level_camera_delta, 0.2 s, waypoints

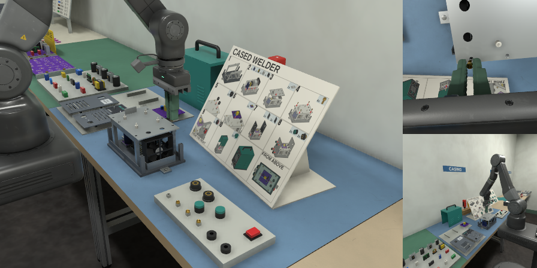R -77 405 949, 0 100 0, -57 0 82, 8. Base. Camera 1339, 0 44 90, 100 0 0

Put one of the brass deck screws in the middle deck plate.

R501509502500500500493 B500500500
